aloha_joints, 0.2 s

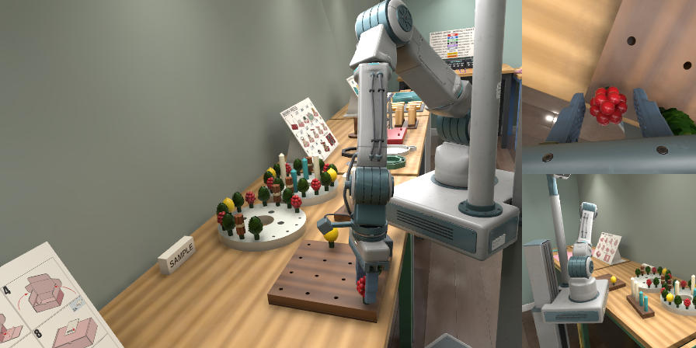R joints -84 42 24 112 -40 31 75, -38 477 63, 4 8 -100, 88 -47 0, 50. Torso joints 612. Base. Camera -548 968 559, 83 -46 -31, -52 -85 -12
[-1.465, 0.733, 0.425, 1.950, -0.691, 0.544, 1.304, 0.46, 0.612, 0.000, 0.000, 0.000]

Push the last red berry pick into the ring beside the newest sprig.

[-1.465, 0.733, 0.426, 1.949, -0.690, 0.546, 1.304, 0.08, 0.612, 0.000, 0.000, 0.000]
